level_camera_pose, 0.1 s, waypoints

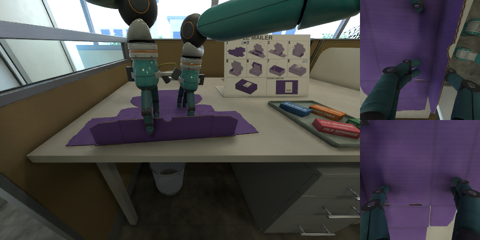R 20 207 380, -7 100 -1, -17 -1 99, 126, tips 0 -75 145, 12 74 147, -12 74 146. L -78 174 288, 0 100 -6, 11 -6 -99, 39, tips 0 50 145, 12 -6 146, -12 -6 146. Base. Head 0 32. Camera 223, 0 53 85, 100 0 0
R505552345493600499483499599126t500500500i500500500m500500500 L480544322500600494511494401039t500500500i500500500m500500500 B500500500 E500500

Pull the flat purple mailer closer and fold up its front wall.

R505554344493600498484500599117t500506503m500483505 L481543321499600499512499401001t500464494i500520492m500520492 E497500
